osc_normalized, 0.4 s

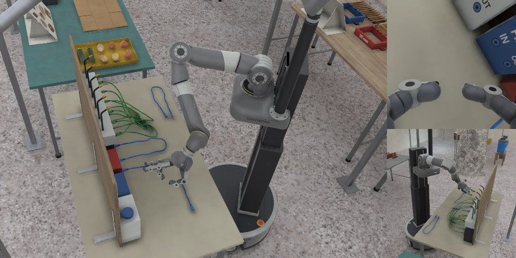R 403 428 905, 44 47 -77, 89 -12 43, 27, tips 0 -26 158, 30 121 160, 0 24 160, -30 121 161. Base. Camera 231 1498 2454, 5 -68 -73, -98 -17 9

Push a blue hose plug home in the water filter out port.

[-0.311, 0.075, -0.022, -0.069, 0.189, 0.379, 0.64, 0.000, 0.000, 0.000, 0.000, 0.000, 0.000, 0.000, 0.000, 0.000, 0.000, 0.000, 0.000, 0.000, 0.000, 0.000]
